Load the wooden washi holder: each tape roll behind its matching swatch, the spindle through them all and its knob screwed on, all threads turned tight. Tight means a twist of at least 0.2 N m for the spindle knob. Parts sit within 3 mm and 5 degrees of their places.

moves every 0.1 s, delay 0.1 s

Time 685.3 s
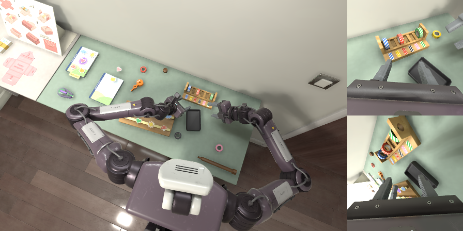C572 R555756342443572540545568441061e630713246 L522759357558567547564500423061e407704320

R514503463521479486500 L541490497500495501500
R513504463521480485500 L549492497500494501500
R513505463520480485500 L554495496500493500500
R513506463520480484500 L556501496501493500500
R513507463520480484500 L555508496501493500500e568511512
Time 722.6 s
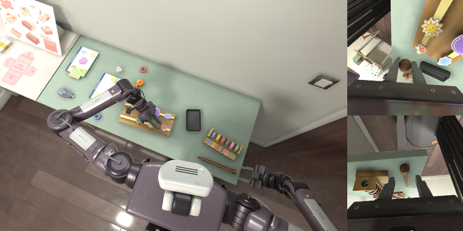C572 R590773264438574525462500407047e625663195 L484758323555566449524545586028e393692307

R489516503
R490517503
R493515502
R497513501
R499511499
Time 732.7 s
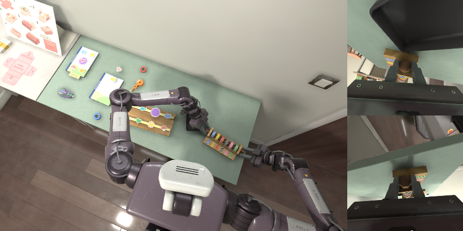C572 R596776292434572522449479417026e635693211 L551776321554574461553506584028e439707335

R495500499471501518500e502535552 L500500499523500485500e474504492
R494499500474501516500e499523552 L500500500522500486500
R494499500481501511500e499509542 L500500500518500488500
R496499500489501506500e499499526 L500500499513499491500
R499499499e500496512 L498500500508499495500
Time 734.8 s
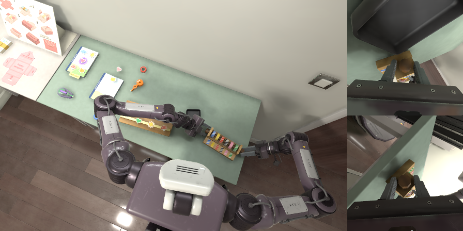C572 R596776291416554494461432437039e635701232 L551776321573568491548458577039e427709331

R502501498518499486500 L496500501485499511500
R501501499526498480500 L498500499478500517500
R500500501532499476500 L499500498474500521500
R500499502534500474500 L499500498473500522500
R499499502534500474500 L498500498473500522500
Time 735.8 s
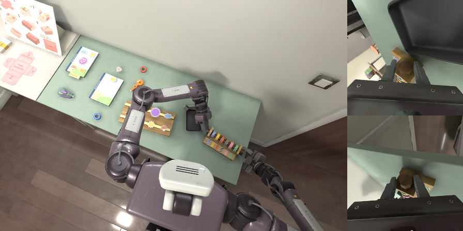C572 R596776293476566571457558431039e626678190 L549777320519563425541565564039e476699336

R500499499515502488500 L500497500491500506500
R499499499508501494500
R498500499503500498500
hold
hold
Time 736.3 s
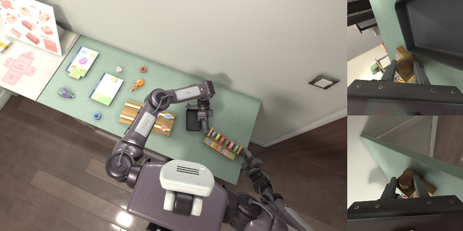C572 R597776293484558580463572441039e627679191 L550776321516557420537572559039e484698333

hold
hold
R500499500
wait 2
R499500499499500500478 L499499498501501500480
R498500498498500501500 L499500498502501499500
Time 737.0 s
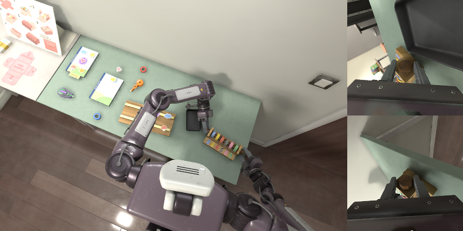C572 R597776293484558580463572441039e627679191 L550776321516558420537572559039e485697333

R498499498497500502500 L499500499503500498500
R498499499497501502500 L498500500503500498500
R498499499497500501500 L498499499503500498500
R499500499497500502500 L499499499503500498500
R499500499492500506500 L499500499507500496500
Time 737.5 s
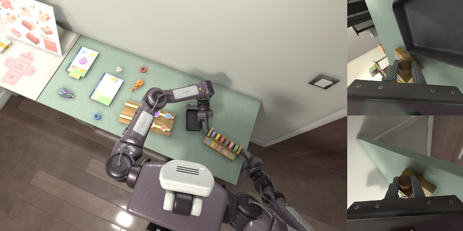C572 R597776293483561577460567438027e626678190 L550777320517561423540567562028e480698335

R498500499485500509500 L499500499512500493500e470499509
R497501499478499514500 L498501499517500489500
R497501499472500518500 L499501500522500486500
R498501498467500520500 L500501501526500484500
R498501498465500521500 L500500501527501483500
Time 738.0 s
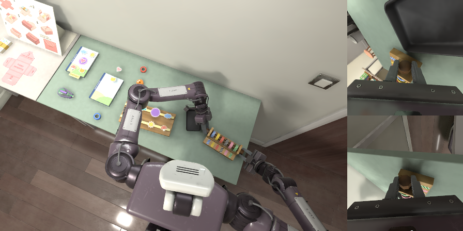C572 R596777292464579550449528419026e630682196 L550777321531577445550536579028e456699339

R498501497464501521500 L500500501527501483500
R498501497464501521500 L500500501527501482500e464501496
R497500498464501520500e509531568 L499500501527501483500
R496500498465501520500e502523573 L498499501526500484500
R496499499472501516500e498510565 L498499501521500486500
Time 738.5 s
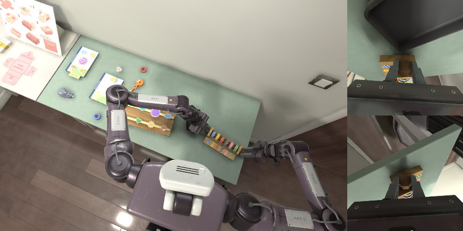C572 R596776291431572496454452425026e636698229 L551777321558581487552476582028e437700336

R497499499481501511500e496495551 L499499500516501489500
R499499499489501505500 L499499499510500494500
R500500499496500501500 L499499498504500498500
hold
hold
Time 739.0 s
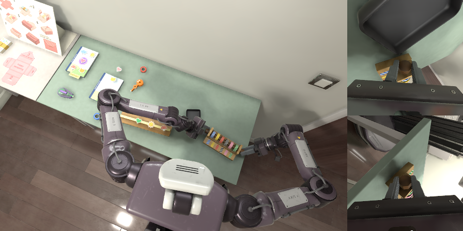C572 R595776291420557479464428441026e634697243 L551777322568573503547453575028e432703334

R499500500500501499513 L499499499500501500511
R499500500
hold
hold
hold
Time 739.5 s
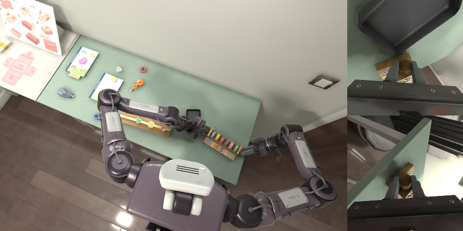C572 R596776291420557480463428441039e635697243 L551777322568573503547453575034e432703334

hold
L499500500
R499499499505500496500e503492492 L499500500496500502500
R499500500511500492500 L499499499490500506500
R499500500519500488500 L498499498485500510500
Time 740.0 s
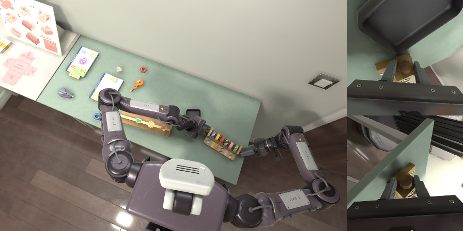C572 R596776291424563485459435436039e636694237 L551777322565576497549460578039e434701335

R500501499526500484500 L498500498479500513500
R500499501530500481500 L499499498476500515500
R500499502531500480500e492492440 L498499498475500516500
R500499502531500480500 L497500498475500516500
R499498501531500481500e483492446 L498499499475500516500
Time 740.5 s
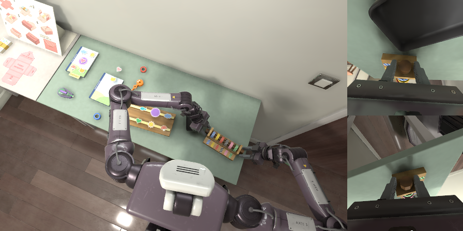C572 R596777292450583526447494416039e633689205 L550777321542582462553512584039e449699338

R499498501531500481500 L498498498475501516500e543496500
R499499501532500481500e479490457 L498499497475501516500
R500499500530500481500 L499499498476500515500
R500499501528500483500 L499499498477500514500
R500499500522500486500 L499498499482500511500e551493486
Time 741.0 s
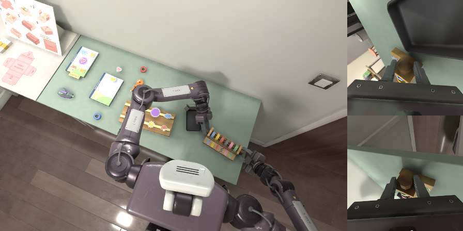C572 R596776293478568570456557431039e623683185 L550777320519565426542562566039e475698336

R500499499516500489500 L500498500489499507500
R499499499510500493500 L498498500494500504500
hold
R499500500501500500500
hold
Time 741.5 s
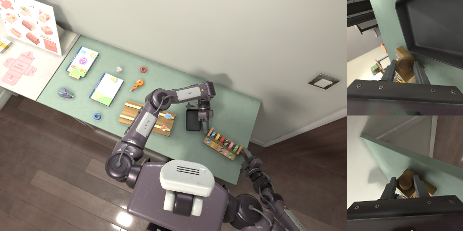C572 R597776293485558580463572441039e623683185 L550776320515557420537572558039e485696333

R499499499500500500478 L499500499500500499480
L499500499501500499500
R498499498499501501500 L499500499502500499500
R498500499498501502500 L498499499503500499500
R499500499497500502500 L498499499503500498500
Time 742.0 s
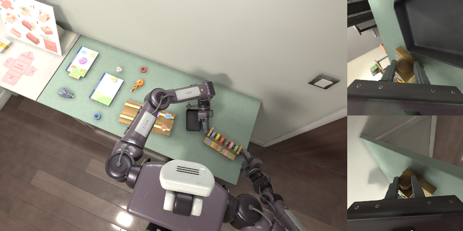C572 R597776293485559579461570440026e623683184 L550776320516559421538570560029e483696334

R499500499497499502500 L498500499503500498500
R499500499497500502500 L499500499503500498500
R498500499493500504500 L498500499506500496500
R498500499488500508500 L498501499510500493500
R497501499480499513500 L498501500516500490500
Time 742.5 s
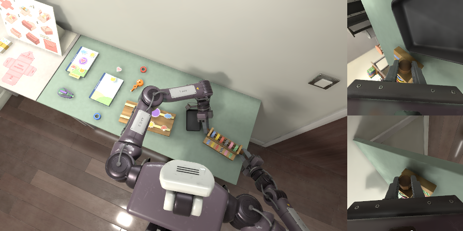C572 R597777292479566572456559432026e623683184 L550777320520566428543560567029e474697337

R497501499473500517500 L499501500522501486500
R497501498468500520500 L499502500526501483500
R498501498465500521500 L499501500527500483500e456499502
R498501498464500520500 L500501501527500483500
R498500497464500520500 L500501501527501483500
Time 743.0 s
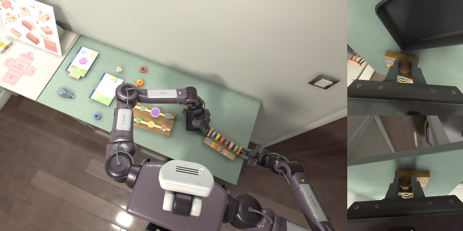C572 R596777292449582526447494416026e633689205 L551777321544583464553508584029e448698339

R498500497465500521500 L499501501527501483500
R497500497466500520500 L499500501526500484500
R497499498470501517500e499509568 L498500501522500486500e478506494
R497499498476501513500e495500559 L499500500518501489500
R498499499486501507500 L499500500511501493500
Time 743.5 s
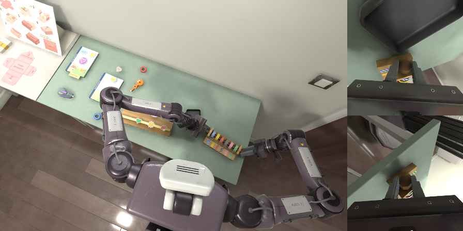C572 R595776291422560482461432438026e635694240 L551777322567575500548457576029e433701335

hold
R499500499 L499500498501500500500
hold
hold
hold
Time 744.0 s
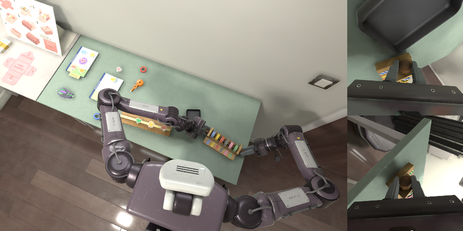C572 R595776291421557480463428441026e635694243 L551777322568573503547453575029e432702335

R499500500499501499513 L499500499500500500511
hold
hold
R499500500500501499500
hold
R500500499505500497500 L499499500497500503500
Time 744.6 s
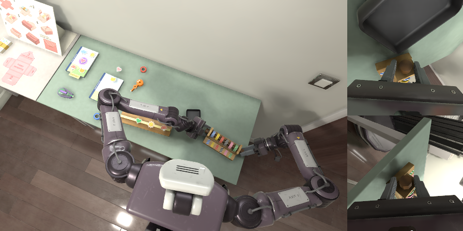C572 R595776291421557480463428442039e635694243 L551777321568573503547453575040e432702335

R500500499512500492500e506490474 L499499500491501506500
R499500499519500487500 L499499499484500510500
R499500500525500484500 L498499498479500513500
R500500501529500482500 L498499498477500515500
R500499502531500480500 L498500498475500516500
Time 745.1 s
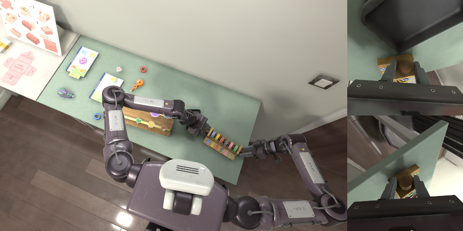C572 R596777291435576502451460423039e636690218 L551777321555581481553483583040e442699338

R500499501531500480500 L498499499475500516500
R500499501531500480500 L498499498475500516500e539497503
R499499501531500480500 L498499498475501516500
R499499501531500481500 L498499498475501516500
R500499501530500482500 L498499498476500515500
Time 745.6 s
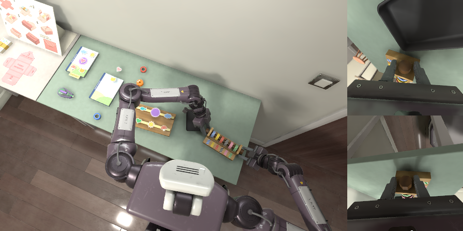C572 R596777292465580550449528419039e626687189 L550777321529576443550539577040e463698339

R500499500528500483500e485495477 L498499498477500514500e557495489
R500499500523500485500 L499498499482500511500
R500499499517500489500e502497504 L500497500489500507500
R499499499510500494500 L499498499494500504500
hold
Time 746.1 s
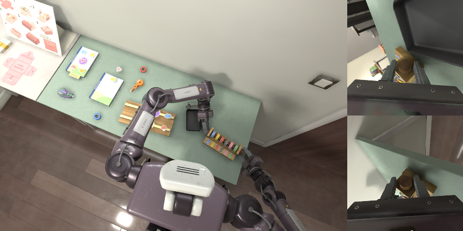C572 R597776293484559579462570440039e622684183 L550776320515558420538571559040e485696333

R498499500501500499500
L498500499
hold
R499500499500500500478 L499500499500500500480
R499500499499500501500 L499500499501500499500
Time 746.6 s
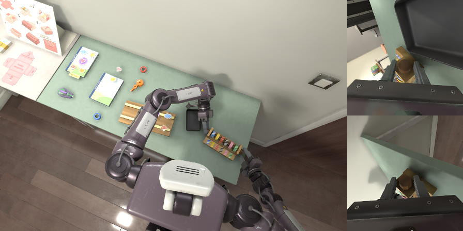C572 R597776293485558580463572441039e622684184 L550776320515558420538572558040e486696333

R498500499498500501500e503498505 L498500499502500498500
R498499500498500501500e504496505 L498499499502499498500
R498499500498500502500e503498505 L498499500503499499500
R499499499497500502500e502497504 L498500499503500499500
R499499499497500502500e501499502 L499500499503500498500
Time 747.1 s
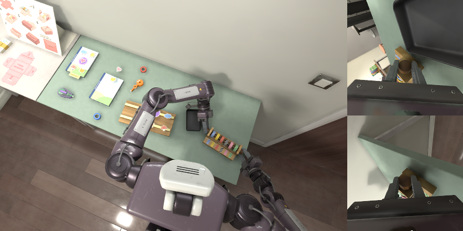C572 R596776293483560578461569439027e623682185 L550776321517560422539569561028e481697334

R499500499493500504500e500501501 L499500499506500496500
R498500499488500508500 L498500499511500493500
R497500499480500513500 L498501499517500489500e459501511
R497501499472500517500 L499501500523500486500
R498501499468500520500 L499501501526500483500
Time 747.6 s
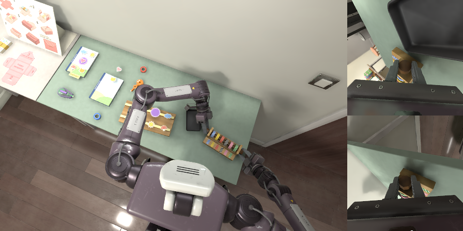C572 R596777292472574561452544424027e626684189 L550777321526573436547548574028e462697339

R498501498466501521500 L500501501527500482500
R498501498465501521500 L500500501528500483500e462497499
R498500498464501521500 L500500501528501482500
R498500498465501521500 L500500501528501482500
R497499498466501520500e506511572 L499500501527501483500
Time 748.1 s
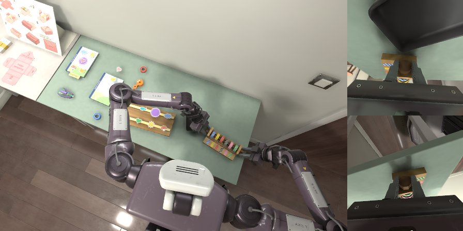C572 R596777292438578509450470419027e636693219 L551777321553582479553487584028e440698337

R497499498471501517500e500505567 L498499500523500485500
R497499499477500513500e494501559 L498499500518500488500
R498500499486501507500 L499499500511501493500
R499500500494501502500 L499500500505501497500
hold
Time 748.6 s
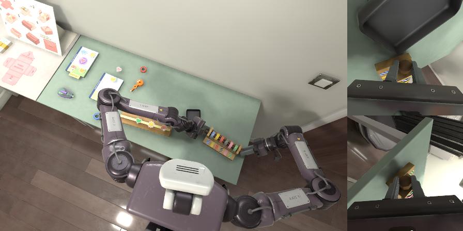C572 R595776291420557480463428441026e635694243 L551777322570572505546450573028e432702334

R500500499
R500500500500500498513 L499499498500500501511
R500500500
hold
L499499499500501500500
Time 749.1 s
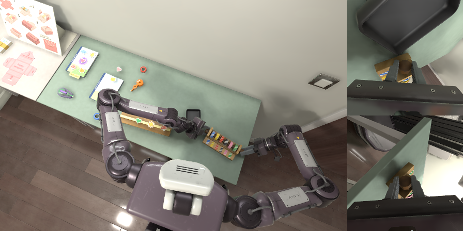C572 R595776291420557480464428441032e635694244 L551777322569572505546450573029e432702334

hold
hold
hold
R499499499505500497500e502494491 L499500499498500501500
R499500499512500493500 L499500499495500503500
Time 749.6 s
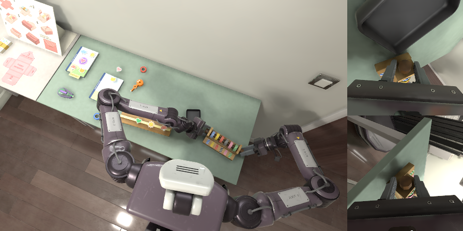C572 R595776291422560481461430439039e635693241 L551777322569572504547451574039e432702335

R499500499519500488500 L498499498489500507500
R500500500525500484500 L498499498481500512500
R500500501529500481500 L499499499476500515500
R500500502531501480500 L499500499473500517500e532489508
R500499502531501481500 L498500498473500518500
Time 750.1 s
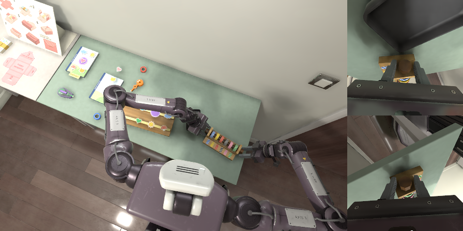C572 R596777292444581516447480417039e635690211 L551777321551582475553492584039e443698338

R500499501531500481500 L497499498473501518500
R499499500531500480500e479497449 L497499498473501517500
R499499501531500480500 L498498497473500517500
R499498501530500481500 L498499497473500517500
R500499500528500483500 L498499498475500516500
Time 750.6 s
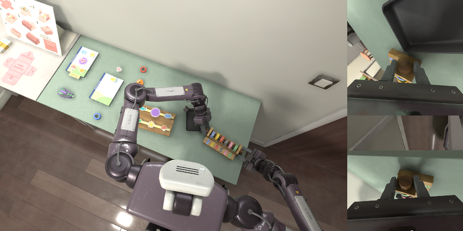C572 R596776293473573563452546425039e623687185 L550777320524571434546551572039e467697338

R500500500523500485500 L500498499480500512500
R500500499517500489500e504495506 L500497500487500508500
R499499499510500494500 L499498500493500504500
R499499499504500497500
hold
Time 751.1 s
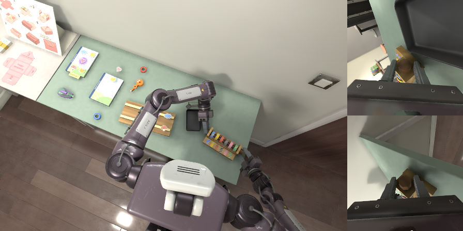C572 R596776293485558580463572442039e623684184 L550776320515558420538572558039e486697333

R498500499
hold
R499500499500500500478 L499499499500500500480
R499499500499500501500 L499499499501500500500
R498499500498500501500e503497504 L498500500502499499500
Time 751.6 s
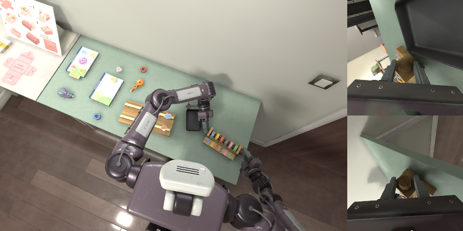C572 R596776293485558580462572441034e623684184 L550776320515558420538572559038e486697333

R498499499498500501500e503496504 L497500500502499498500
R497500499497500502500e503497505 L497500500503500498500
R498500499497500502500 L498501500503500498500
R498500499497500502500 L498501500503500498500
R498500500493499504500 L498501499506500496500
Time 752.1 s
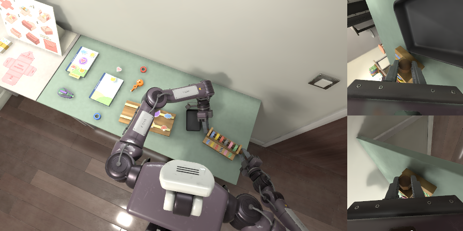C572 R596776293483561577460567438026e624683186 L550776320517561423540567562028e480697335

R498500500487499508500 L498502500510500494500
R497500499480499513500 L498502500516500490500
R497501498472499517500 L498502500522500486500
R497501498467499520500 L498502500526500484500e451500506
R498501498465500521500 L499502501527500483500
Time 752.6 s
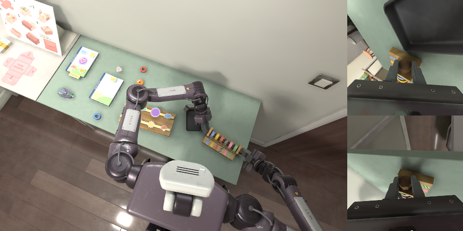C572 R595777293462580547448524418026e629685193 L550777321532578446551534579028e458699339

R498500498465500521500 L499502501527500484500
R498500498465500520500 L499502501526500484500
R498500497464500520500 L499501501526500484500
R498499497465500520500e505511573 L499501501526500484500e471504494
R497499498470500517500 L499501501523501486500
